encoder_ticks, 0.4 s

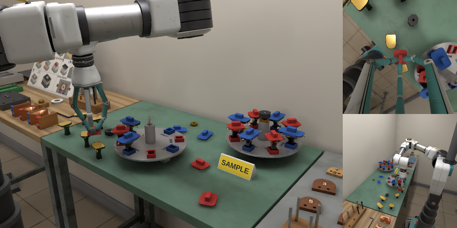R joints 98 28 -102 125 -94 80 -20, 324 -11 83, 3 1 -100, 47 -88 0, 9, tips 0 -9 199, 11 7 199, -8 5 199. Torso joints 327. Base. Camera -134 -880 496, 63 69 -36, 73 -68 -3
3164,2367,892,3476,983,2953,1816,9,0,-9,199,11,7,199,-8,5,199,327,0,0,2048

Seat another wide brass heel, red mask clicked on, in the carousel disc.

3145,2282,899,3418,983,2953,1851,0,0,0,196,-1,-3,194,0,0,195,327,0,0,2048
